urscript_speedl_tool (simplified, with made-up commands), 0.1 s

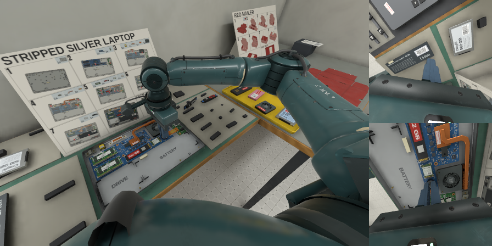R -68 371 314, 0 100 0, -61 0 79, 5. L -462 295 113, 0 100 -1, 4 1 100, 0. Base. Head -20 46. Camera 405, 0 72 70, 100 0 0

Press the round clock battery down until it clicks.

right: speedl(in_tool([0.000, 0.000, 0.000, 0.00, 0.00, 0.00]), a=5)
right: rq_move(255)
left: speedl(in_tool([0.000, 0.000, 0.000, 0.00, 0.00, 0.00]), a=5)
left: rq_move(254)
set_base([0.000, 0.000, 0.00])
set_head([0.00, 0.00])
